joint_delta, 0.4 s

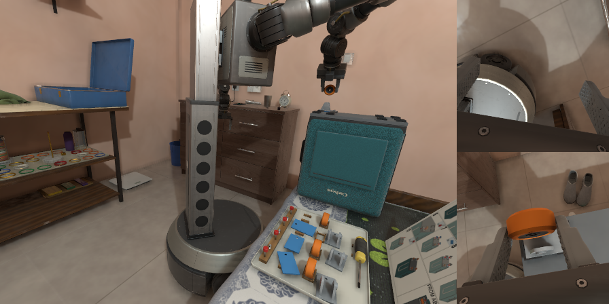R joints 115 32 -111 138 -50 -26 -31, 475 -96 986, 48 42 -77, 67 -74 1, 49. L joints 56 96 -123 123 -25 -26 11, 131 525 673, 0 -1 -100, 100 4 0, 110. Torso joints 673. Base. Camera -271 -944 959, 29 91 -29, 96 -28 6

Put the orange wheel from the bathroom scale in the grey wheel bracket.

R458507489511505452481490 L500500500500500500500500 B500500500
